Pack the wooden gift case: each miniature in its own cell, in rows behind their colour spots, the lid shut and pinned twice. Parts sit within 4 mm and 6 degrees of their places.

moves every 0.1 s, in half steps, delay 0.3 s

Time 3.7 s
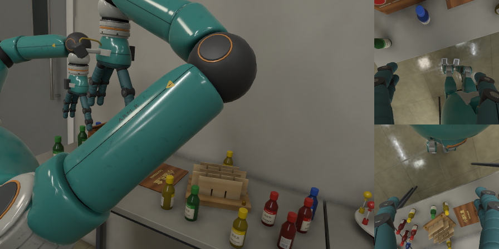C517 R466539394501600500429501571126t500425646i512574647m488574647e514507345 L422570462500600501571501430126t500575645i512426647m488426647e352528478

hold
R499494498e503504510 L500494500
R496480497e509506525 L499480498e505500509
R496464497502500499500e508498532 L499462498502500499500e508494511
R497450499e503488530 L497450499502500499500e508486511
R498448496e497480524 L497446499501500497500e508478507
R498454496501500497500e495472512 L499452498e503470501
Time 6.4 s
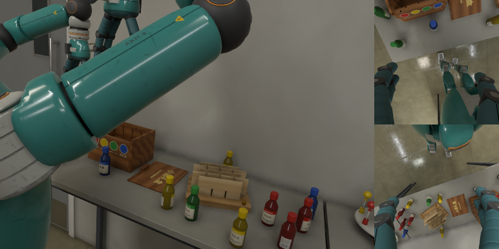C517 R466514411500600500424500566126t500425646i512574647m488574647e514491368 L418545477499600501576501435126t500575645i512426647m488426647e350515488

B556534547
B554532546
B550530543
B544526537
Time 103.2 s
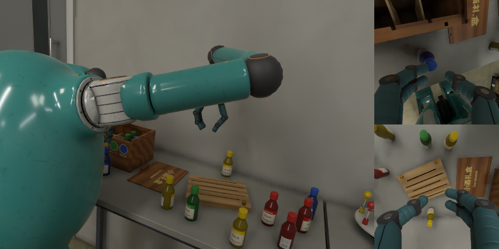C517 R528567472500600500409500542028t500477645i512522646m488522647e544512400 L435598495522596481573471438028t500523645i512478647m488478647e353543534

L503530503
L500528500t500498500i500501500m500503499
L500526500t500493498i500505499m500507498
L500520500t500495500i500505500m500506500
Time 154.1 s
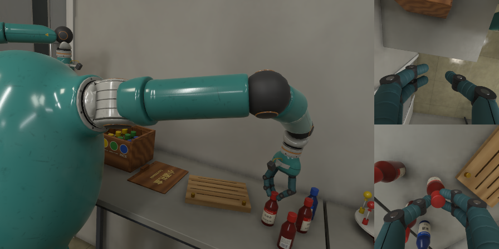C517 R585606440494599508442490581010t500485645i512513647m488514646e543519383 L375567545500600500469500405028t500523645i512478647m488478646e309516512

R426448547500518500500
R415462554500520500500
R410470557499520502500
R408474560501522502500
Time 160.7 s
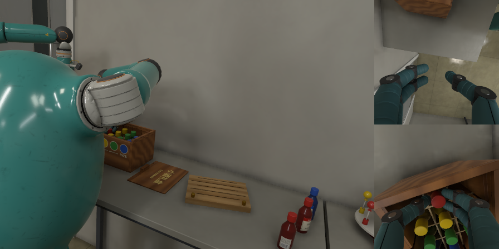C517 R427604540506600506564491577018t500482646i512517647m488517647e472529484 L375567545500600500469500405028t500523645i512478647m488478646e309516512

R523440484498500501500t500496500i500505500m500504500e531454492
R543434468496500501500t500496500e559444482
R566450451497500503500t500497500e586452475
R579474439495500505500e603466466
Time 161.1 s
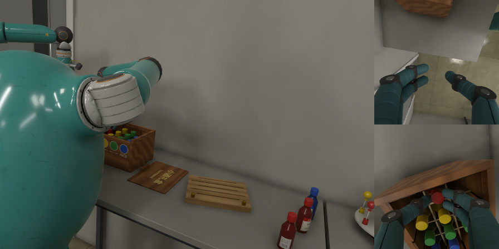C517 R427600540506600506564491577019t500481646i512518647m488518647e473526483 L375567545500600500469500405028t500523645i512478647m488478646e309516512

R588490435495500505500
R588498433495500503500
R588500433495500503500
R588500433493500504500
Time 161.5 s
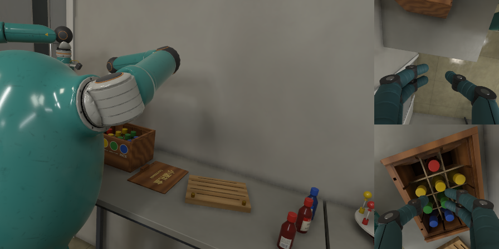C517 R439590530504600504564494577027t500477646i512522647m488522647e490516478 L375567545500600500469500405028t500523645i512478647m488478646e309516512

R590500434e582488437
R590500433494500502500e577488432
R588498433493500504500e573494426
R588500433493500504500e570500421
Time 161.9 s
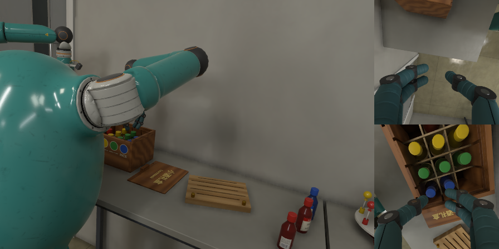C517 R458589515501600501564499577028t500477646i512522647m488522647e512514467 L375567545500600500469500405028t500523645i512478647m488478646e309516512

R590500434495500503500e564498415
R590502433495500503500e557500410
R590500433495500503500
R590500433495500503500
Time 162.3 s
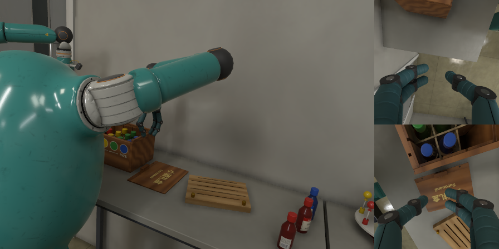C517 R479589499498600497564504577028t500477646i512522647m488522647e532512446 L375567545500600500469500405028t500523645i512478647m488478646e309516512

R590502433495500503500
R588500433494500502500
R588498433494500502500
R589500431493500504500
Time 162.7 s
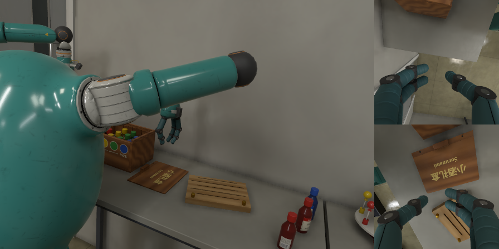C517 R498590484495600494564508577028t500477646i512522647m488522647e541513425 L375567545500600500469500405028t500523645i512478647m488478646e309516512

R589500431495500503500e505498412
R589500431495500503500e500496415
R588500433495500503500
R588502433495500503500
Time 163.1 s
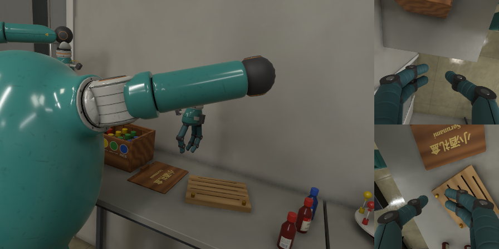C517 R515589471492599490563512576028t500477646i512522647m488522647e544514409 L375567545500600500469500405028t500523645i512478647m488478646e309516512

R590500433494500502500
R589500431494500502500
R587500431495500503500
R587498431495500503500
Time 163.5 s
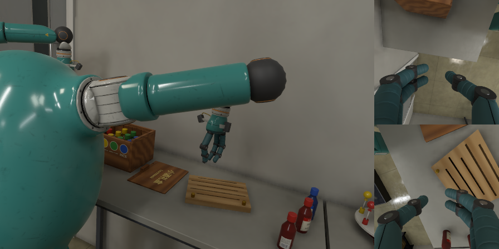C517 R533589457489599487563517576028t500477646i512522647m488522647e544514392 L375567545500600500469500405028t500523645i512478647m488478646e309516512

R587500431495500503500
R588500433495500503500
R588500433495500503500
R587500431494500502500
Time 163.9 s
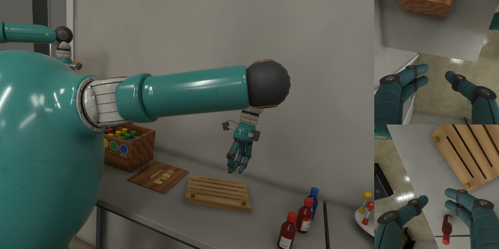C517 R555589440486598484563522575028t500477646i512522647m488522647e541515380 L375567545500600500469500405028t500523645i512478647m488478646e309516512

R587500431494500502500
R584502434
R574518443497498503500
R558534455
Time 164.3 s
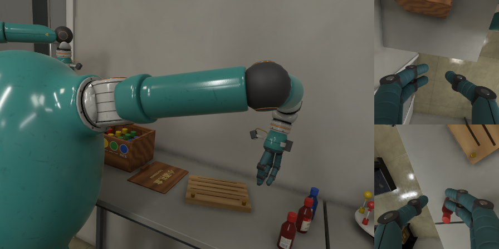C517 R571589427483597481562525574028t500477646i512522647m488522647e541515378 L375567545500600500469500405028t500523645i512478647m488478646e309516512

R534542474496500501500
R514538490498500499500
R502522499
hold
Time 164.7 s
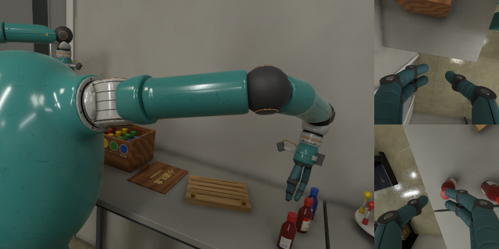C517 R587593415481596479561529574028t500477646i512522647m488522647e543518382 L375567545500600500469500405028t500523645i512478647m488478646e309516512

hold
hold
R502514501
R504528501
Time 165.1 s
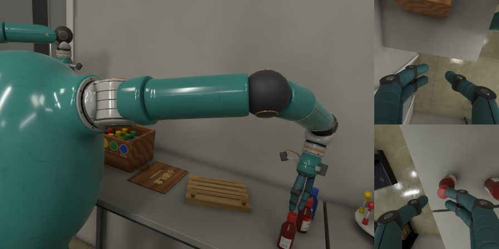C517 R589598414481596477561529573028t500477646i512522647m488522647e543519384 L375567545500600500469500405028t500523645i512478647m488478646e309516512

R502534501
R502530499t500501500i500499500m500499500
R500528500t500505499i500495499m500495499
R500524500t500503500i500497500m500497500
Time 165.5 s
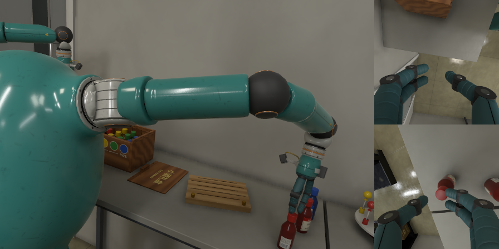C517 R589602414481596478561529573028t500477646i512522647m488522647e544521385 L375567545500600500469500405028t500523645i512478647m488478646e309516512

R500514500t500506498i500494498m500495498
Rt500500501i500499500m500499500
Rt500499500m500501500
Rt500502501i500497501m500497501
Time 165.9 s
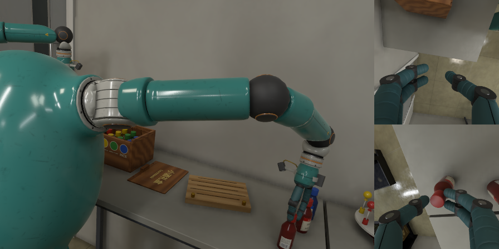C517 R589607414481596478561529573022t500480645i512519647m488519647e545522387 L375567545500600500469500405028t500523645i512478647m488478646e309516512

Rt500505500i500496500m500496500
Rt500505500i500495500m500495500
Rt500501500i500499500m500495500
Rt500504499i500496499m500497499
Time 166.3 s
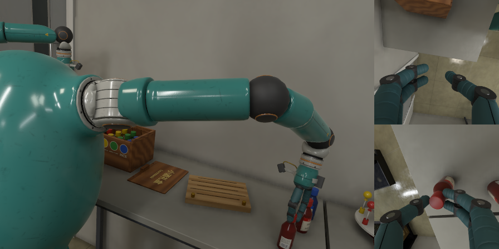C517 R589607414481596478561529573019t500481645i512517647m488517647e545522387 L375567545500600500469500405028t500523645i512478647m488478646e309516512

Rt500510496i500492497m500493497
Rt500516493i500487495m500490495
Rt500514493i500489495m500491496
R500496500t500514494i500488495
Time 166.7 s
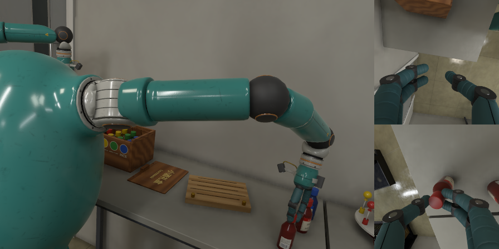C517 R589607414481596478561529573015t500483646i512516647m488514647e545522387 L375567545500600500469500405028t500523645i512478647m488478646e309516512

R498480501m500490497
R491460505i500487495m500490496
R468444521502502499500m500489496
R444438540502504499500t500514495i500486495
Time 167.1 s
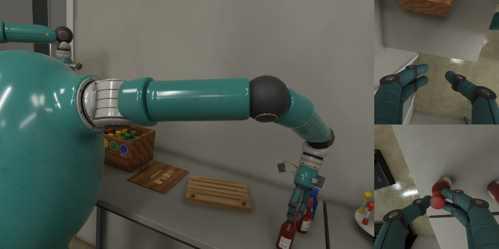C517 R589607414481596478561529573011t500486644i512515647m488514646e545522386 L375567545500600500469500405028t500523645i512478647m488478646e309516512

R425448553500508500500t500514494m500488495
R416464558500508500500
R411474561500508500500
R409476564502508499500
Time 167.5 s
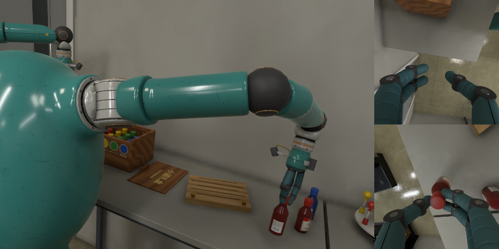C517 R581595420482596479563528572011t500486645i512515647m488514646e543518381 L375567545500600500469500405028t500523645i512478647m488478646e309516512

R409476564502508499500
R409476564502510501500
R409476564502510501500
R409476564502508499500
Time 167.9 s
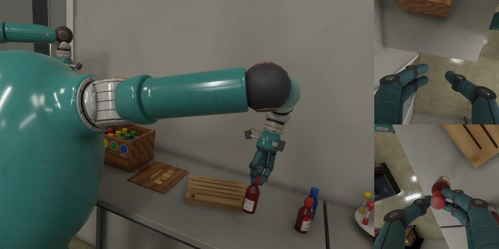C517 R559589434482596480568527568011t500486645i512515647m488514646e541515379 L375567545500600500469500405028t500523645i512478647m488478646e309516512

R409476562500508500500
R407476562500508500500e508494545 Le500500500
R409476564502510499500e507492550
R409476564502510499500e507492556
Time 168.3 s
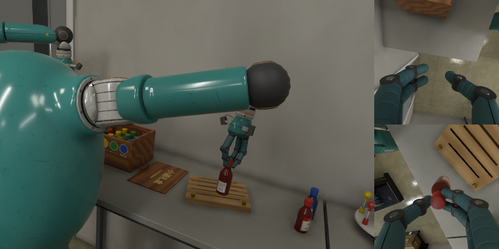C517 R542585446482597482572525565011t500486645i512515647m488514646e542515383 L375567545500600500469500405028t500523645i512478647m488478646e309516512

R407478562502508501500e505494565
R407476564502508501500
R409478562500508500500
R409476564502508499500
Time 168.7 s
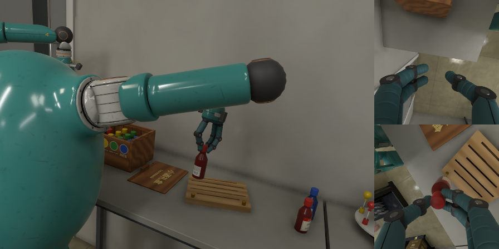C517 R520579461481597484576524560011t500486645i512515647m488514646e544514398 L375567545500600500469500405028t500523645i512478647m488478646e309516512

R407476562502510499500i500485494
R407476562502510499500e480484588
R409476562502508499500e472480590
R409476562502508499500e466482590
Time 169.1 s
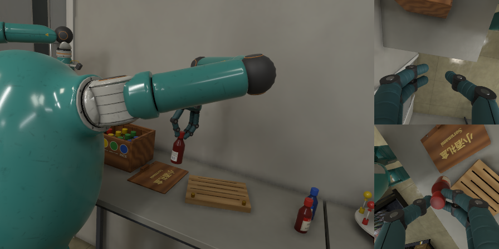C517 R501574474481597486580523555011t500486645i512515647m488514646e543512415 L375567545500600500469500405028t500523645i512478647m488478646e309516512

R407474562502508499500e459484588
R409474562502508499500e452484585
R409476562502508499500e446484583
R409480562502508499500e441484580
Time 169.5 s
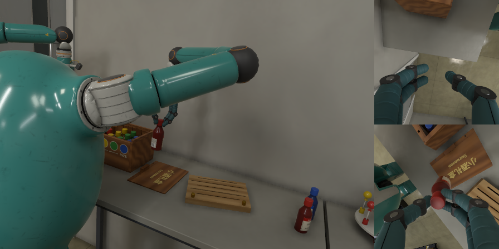C517 R481569488482598488584522550011t500486645i512515647m488514646e536509435 L375567545500600500469500405028t500523645i512478647m488478646e309516512

R409476562502508499500e435484575
R408476560502508499500e428486571
R408474560502508499500e423486566
R408476560502508499500e417486562
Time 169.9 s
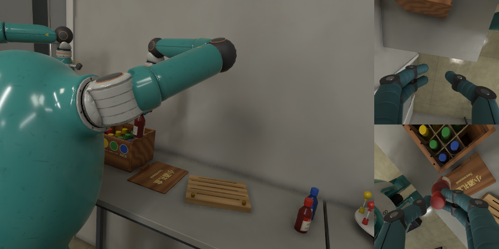C517 R464565499482598489586521546011t500486645i512515647m488514646e526506449 L375567545500600500469500405028t500523645i512478647m488478646e309516512

R408480560502510499500e414492556
R409476562502510499500e408492550
R408482560502508499500e402496545
R414500556502508499500e404508542
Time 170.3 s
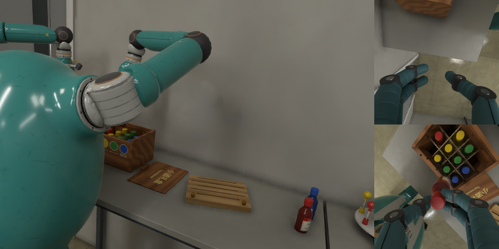C517 R444560512482598491589520541011t500486645i512515647m488514646e510503464 L375567545500600500469500405028t500523645i512478647m488478646e309516512

R432526547e424520533
R455552533502504499500e451530526
R477558516e480530518
R493544506e498520509
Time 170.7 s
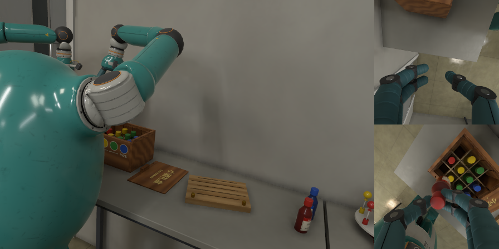C517 R425558525482598493592519535011t500486645i512515647m488514646e489503474 L375567545500600500469500405028t500523645i512478647m488478646e309516512

R501522502t500513495
hold
hold
hold
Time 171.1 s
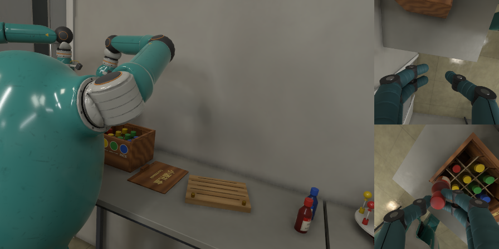C517 R421569529483598493592519534011t500486645i512515647m488514646e482509478 L375567545500600500469500405028t500523645i512478647m488478646e309516512

R504514499
R508530498502500499500
R506546498
R500554500
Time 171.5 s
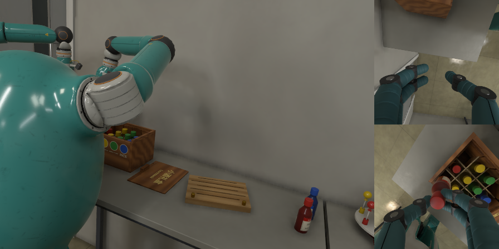C517 R421571528482598493592519534011t500486645i512515647m488513646e483509478 L375567545500600500469500405028t500523645i512478647m488478646e309516512

R498562499
R498564501
R498574501
R500582500e494538508
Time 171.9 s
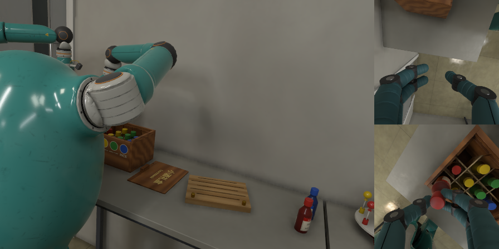C517 R422582528483598494592518534011t500486645i512515647m488513646e484515480 L375567545500600500469500405028t500523645i512478647m488478646e309516512

R500576500e494534508
R501558502
R500546500499500498500
R501528502
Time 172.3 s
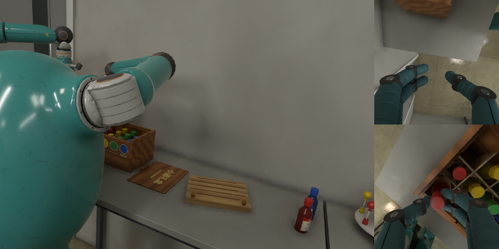C517 R421598528483598494592518534011t500486645i512515647m488513646e483523481 L375567545500600500469500405028t500523645i512478647m488478646e309516512

hold
R499506496
hold
R499502496
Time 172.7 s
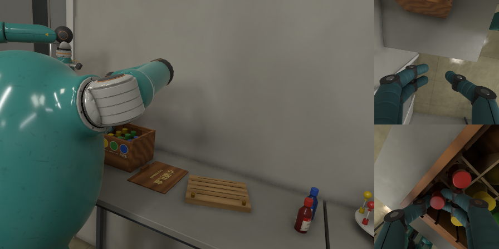C517 R422605529483598494592518534011t500486645i512515647m488513646e483527482 L375567545500600500469500405028t500523645i512478647m488478646e309516512

R499504496t500510496i500488495m500491497
Rt500503499i500496499m500497499
Rt500499500i500501500m500501500
Rt500498500i500502500m500502500
Rt500497500i500502500m500502500
hold
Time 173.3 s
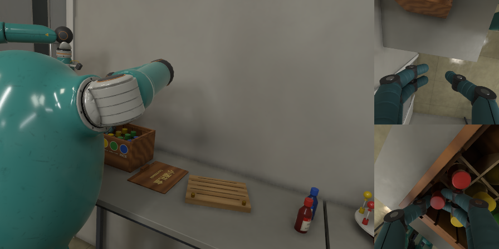C517 R422605529483598494592518534011t500486645i512516647m488514646e483528482 L375567545500600500469500405028t500523645i512478647m488478646e309516512

hold
Rt500496500i500500499m500501499
R497498495t500496501
R497480495
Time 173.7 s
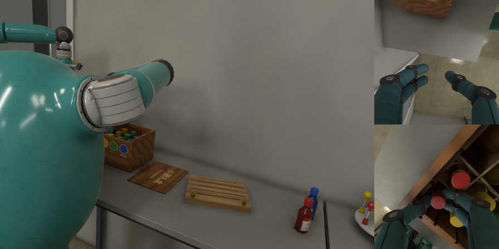C517 R422605529483598494592518534015t500485644i512518647m488517647e483528482 L375567545500600500469500405028t500523645i512478647m488478646e309516512

R500458494500496500500t500491502i500505500m500504500
R523436486500490500500t500490501i500504500
R549428474499480498500t500490501m500504501
R574444466499470498500t500496500e567460472
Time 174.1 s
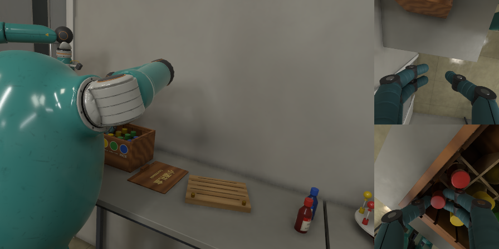C517 R422603528483598494592518534018t500483645i512518646m488517646e484525482 L375567545500600500469500405028t500523645i512478647m488478646e309516512

R592470457498464499500t500501500e578474465
R601490452498460499500t500503500e583488461
R603496452498460499500e580494458
R603502452497460497500e575500455
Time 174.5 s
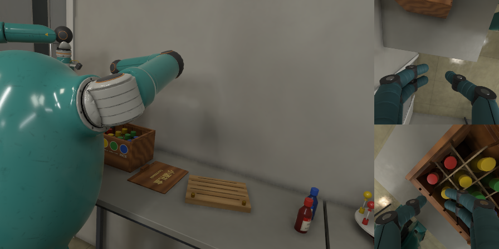C517 R434590522485598491585517549031t500474646i512522647m488521647e497518476 L375567545500600500469500405028t500523645i512478647m488478646e309516512

R601500452497460497500e572498452
R601500452498458499500e567498449
R603502452498458499500
R603498452497460497500
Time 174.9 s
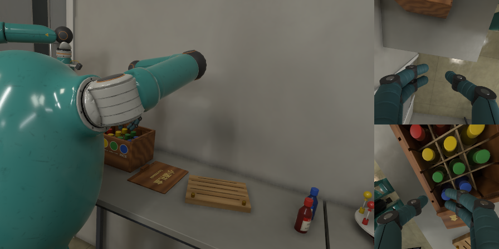C517 R456589512490599487567517572028t500477646i512522647m488522647e514516466 L375567545500600500469500405028t500523645i512478647m488478646e309516512

R602502450497460497500
R601500452498460499500
R601500452498460499500e546494432
R602500450497458497500
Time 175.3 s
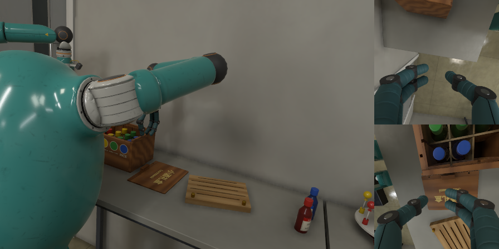C517 R475589502495598483546517587028t500477646i512522647m488522647e525517456 L375567545500600500469500405028t500523645i512478647m488478646e309516512

R602500450497458497500
R602502450497460497500
R603500452498460499500
R602500450498458499500e523494425
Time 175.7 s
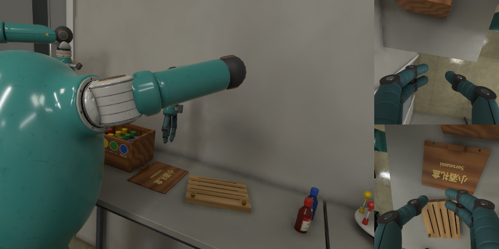C517 R500589490502598481514518597028t500477646i512522647m488522647e537517437 L375567545500600500469500405028t500523645i512478647m488478646e309516512

R601498450497458497500
R601498450495458497500
R602502450493460498500
R603500452495460497500
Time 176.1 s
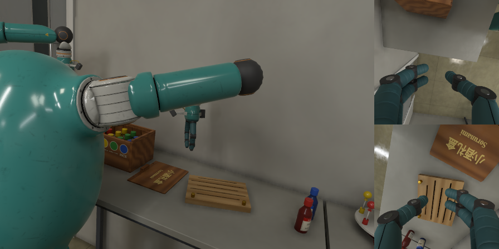C517 R519590481507598481489519597028t500477646i512522647m488522647e542516425 L375567545500600500469500405028t500523645i512478647m488478646e309516512

R602498450496458499500
R602498450496458499500
R602500450495460497500
R601500450497460497500
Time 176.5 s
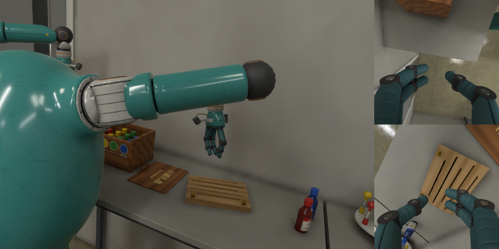C517 R543589469515597482457523588028t500477646i512522647m488522647e545517406 L375567545500600500469500405028t500523645i512478647m488478646e309516512

R600500448496458499500
R602500448496458499500
R602500450495458497500
R601500450495458497500
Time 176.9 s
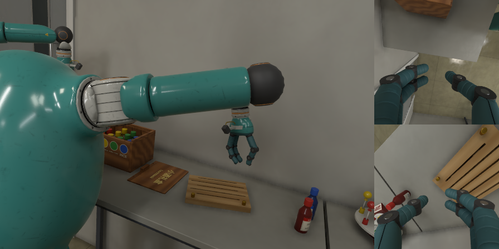C517 R565589459521597485434525571028t500477646i512522647m488522647e545517394 L375567545500600500469500405028t500523645i512478647m488478646e309516512

R601500450495458497500
R602500448498458499500
R600502448498460499500
R588516456495464497500e501502502 Le500498500
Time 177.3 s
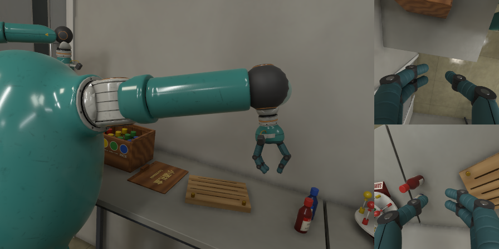C517 R587589448525596489416527546028t500477646i512522647m488522647e544517387 L375567545500600500469500405028t500523645i512478647m488478646e309516512

R570532467495470497500
R541538483498482499500
R516538491
R504524499
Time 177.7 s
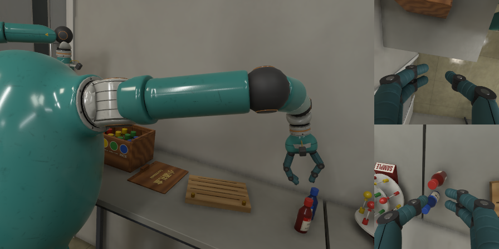C517 R606591439528596494407529524028t500477646i512522647m488522647e544518386 L375567545500600500469500405028t500523645i512478647m488478646e309516512

hold
hold
hold
R498514501500498500500
